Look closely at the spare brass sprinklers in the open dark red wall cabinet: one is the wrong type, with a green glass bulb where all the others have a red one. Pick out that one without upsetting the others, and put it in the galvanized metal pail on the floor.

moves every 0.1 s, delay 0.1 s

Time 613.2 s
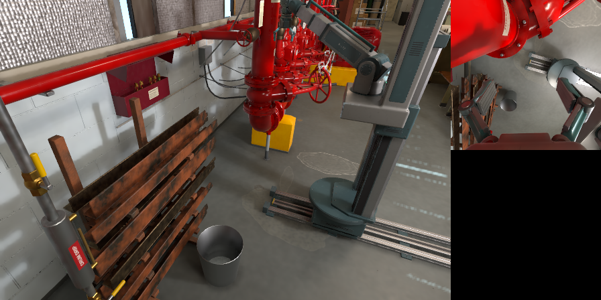C532 R590572695500599512600501490096e606526672

hold
R500502500
R500506500e500506500
R500513500e500513500
R500520500e500520500
R500526500e500526500
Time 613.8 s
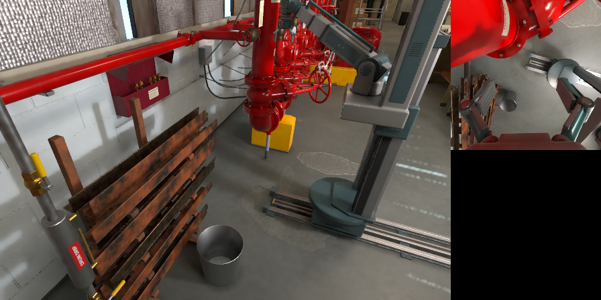C532 R590574695500599512600501490096e606528672

R500531500e500531500
R500532500e500531499
R500529500e500529500
R500527500e500527500
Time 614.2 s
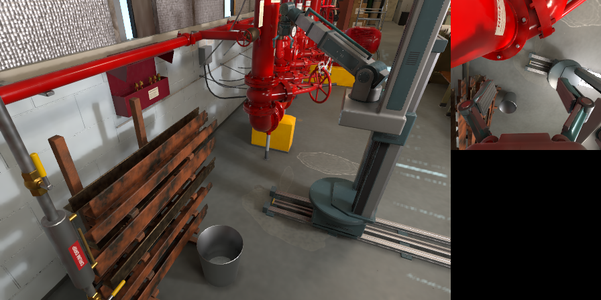C532 R590584695500599512600501490096e606538672

R500528500e501527499
R500528500e500528500
R500527500e500527500
R500526500e500526500
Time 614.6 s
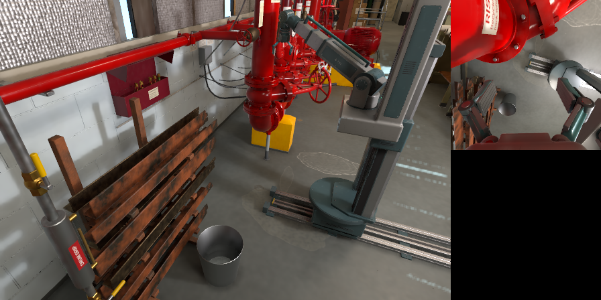C532 R590593695500599512600501490096e606548672

R500526500e500526500
R500526500e500526500
R500526500e500526500
R500525500e500525500
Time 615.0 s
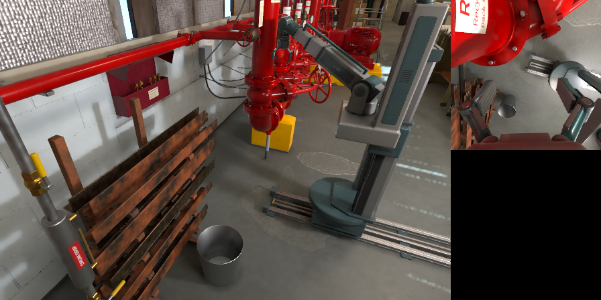C532 R590603695500599512600501490096e606557672

R500524500e500525500
R500524500e500524500
R500521500e500522500
R500516500e499517500
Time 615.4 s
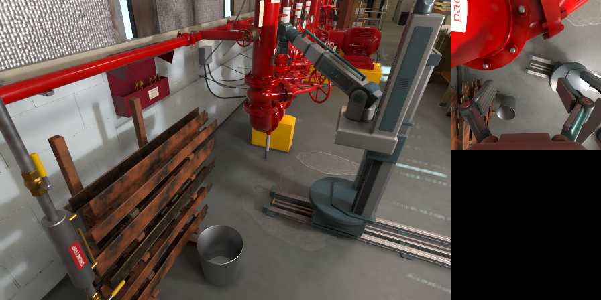C532 R590611695500599512600501490096e606566672

hold
hold
hold
R494505486502507504460
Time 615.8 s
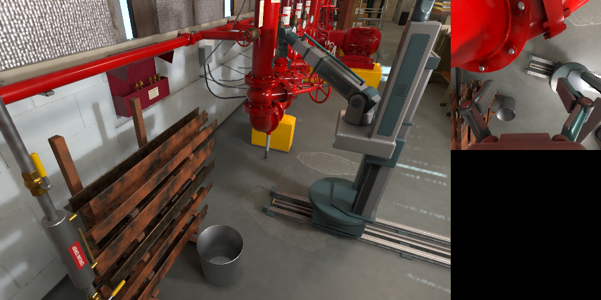C532 R590615695500599512600501490096e606570672

R486509471504514507460
R473513457505522512460
R462514453505527515500
R451515454504529519460
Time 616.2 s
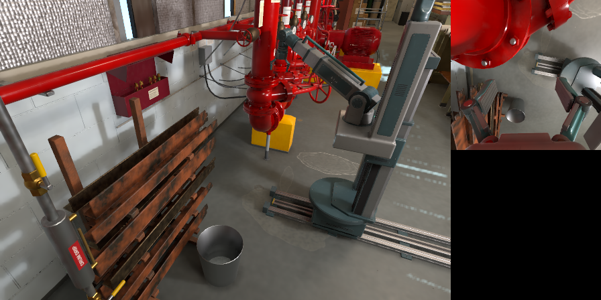C532 R586617687495599516597508477089e605572663

R445515456503530521460
R440514460501530522471
R436513464500529524500
R433512469498528525500
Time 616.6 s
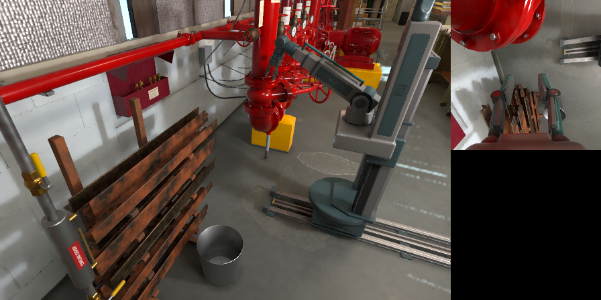C532 R569622671480595524578531446034e599579645

R432511472497527526500
R430510476495527527500
R429508478494526528500
R427507482492525529500
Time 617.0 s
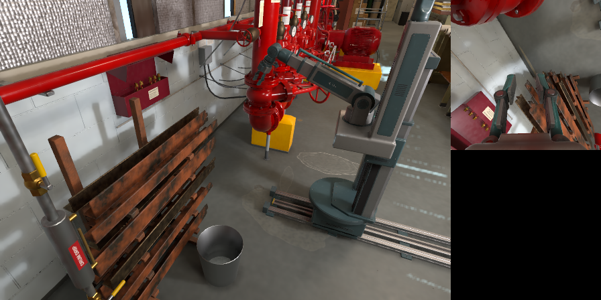C532 R546626661462587531545547424034e588586633

R427506485491523530500
R426506488489522530500
R426505490487521531500
R425503494486520531500
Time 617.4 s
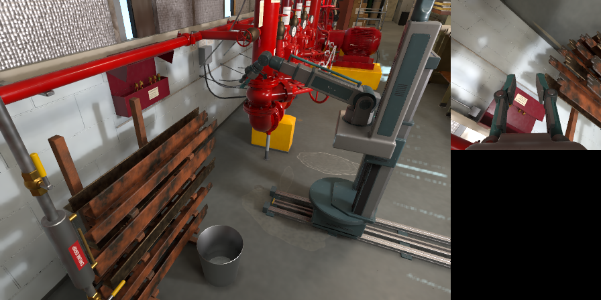C532 R521629655444575537504546411034e575593626

R425502498484518531500
R425501502483517531500
R425500505482515531500
R426498509485511525500
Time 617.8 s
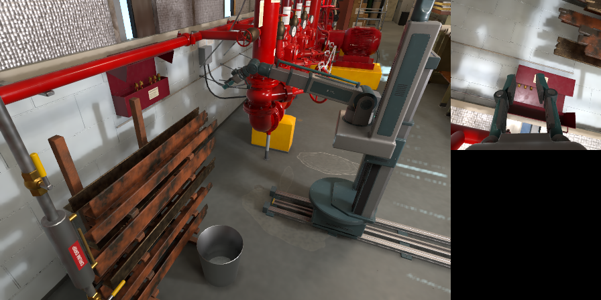C532 R495630652429559539469524408034e559601624

R426498512489507518500
R427496516494504510500
R428496520
R430493524
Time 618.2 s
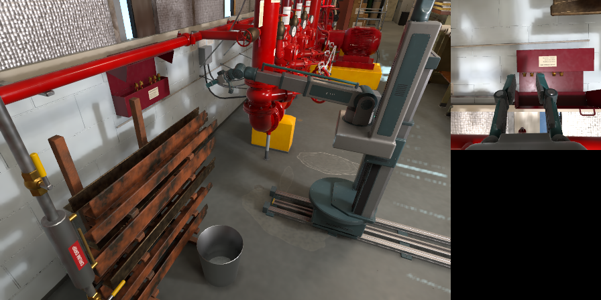C532 R470629655420546539456501410034e539606627

R432492527
R435491531
R437490534
R441488537
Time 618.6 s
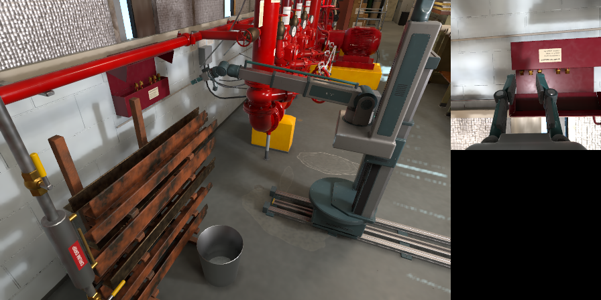C532 R446626664420546539456500410034e515604635

R445487538
R455488536
R465490530
R479493519
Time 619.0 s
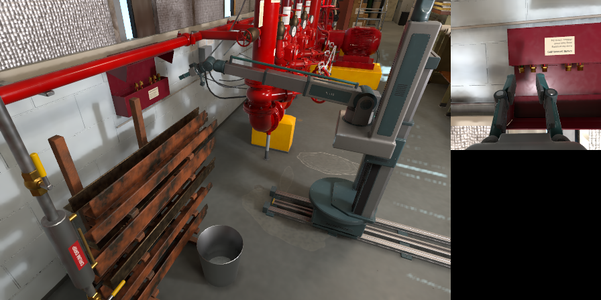C532 R426622676420546539456500410034e495600647

hold
hold
hold
R500500500
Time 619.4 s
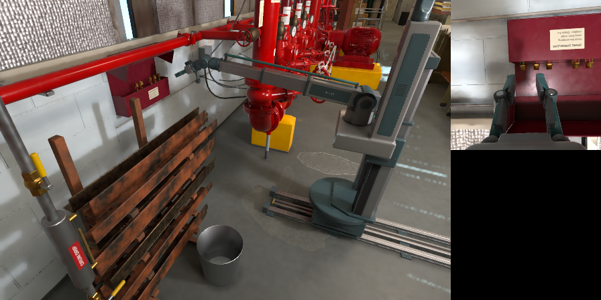C532 R421621681420546539456500410034e489598651

B501500500
B509500500
B524500500
B540500500
B551500500
